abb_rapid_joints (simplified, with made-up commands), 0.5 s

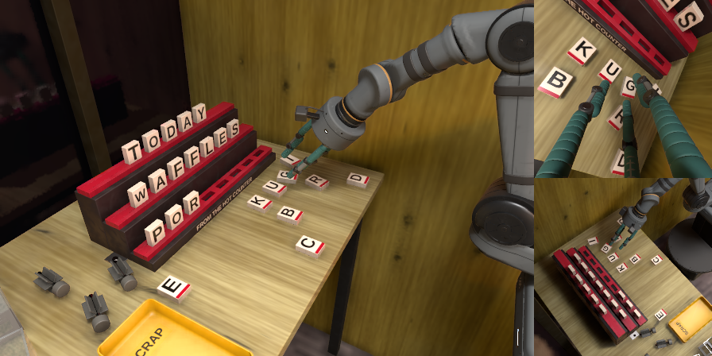R joints 8 3 7 122 10 17 72, 662 -92 79, 60 -6 -80, 79 -15 60, 49. Torso joints 576. Base. Camera 323 637 571, 41 -72 -55, -87 -50 0
MoveAbsJ [8.2,2.9,7.2,121.8,9.8,16.8,71.7], v10, fine, tool0;
g_MoveTo 49.4;
Set_torso [576.4];
Set_base [0.0,0.0,0.0];

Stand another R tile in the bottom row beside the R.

MoveAbsJ [11.7,4.3,19.1,101.9,-9.9,46.2,73.1], v200, fine, tool0;
Set_base [-0.1,0.0,0.0];
